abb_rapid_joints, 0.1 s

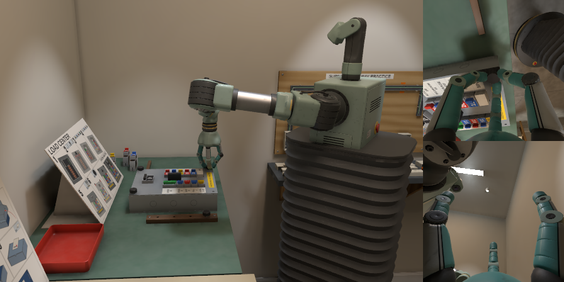R joints -19 20 -10 136 -151 -77 -24, 205 -203 345, -1 15 99, 90 -43 7, 142, tips 0 -82 147, 71 41 147, -71 41 147. L joints 101 37 -116 104 -109 83 -81, 488 194 85, 0 0 -100, -52 -85 0, 18, tips 0 16 145, 10 -15 145, -17 -2 145. Torso joints 386. Base. Camera -332 1317 604, 56 -78 -29, -81 -59 1
T_ROB_R: MoveAbsJ [-19.2,20.2,-10.5,136.3,-151.1,-77.1,-23.9], vmax, fine, tool0;
T_ROB_R: g_MoveTo 142.1;
T_ROB_R: Set_thumb [0.0,-81.9,146.6];
T_ROB_R: Set_index [70.8,40.9,146.7];
T_ROB_R: Set_middle [-70.8,40.9,146.7];
T_ROB_L: MoveAbsJ [101.2,37.2,-115.7,104.1,-109.4,82.5,-81.0], vmax, fine, tool0;
T_ROB_L: g_MoveTo 18.5;
T_ROB_L: Set_thumb [0.0,16.3,145.0];
T_ROB_L: Set_index [10.3,-14.9,144.6];
T_ROB_L: Set_middle [-17.2,-2.0,144.6];
Set_torso [386.1];
Set_base [0.0,0.0,0.0];

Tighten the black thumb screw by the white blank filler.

T_ROB_R: Set_thumb [0.0,-81.8,146.7];
T_ROB_R: Set_index [70.7,40.8,146.8];
T_ROB_R: Set_middle [-70.7,40.8,146.8];
T_ROB_L: MoveAbsJ [101.7,37.0,-116.3,104.1,-108.8,82.0,-88.4], vmax, fine, tool0;
T_ROB_L: g_MoveTo 16.6;
T_ROB_L: Set_thumb [0.0,-8.9,129.1];
T_ROB_L: Set_index [-11.7,16.1,120.6];
T_ROB_L: Set_middle [19.8,4.6,119.8];
Set_base [-0.2,0.0,0.0];
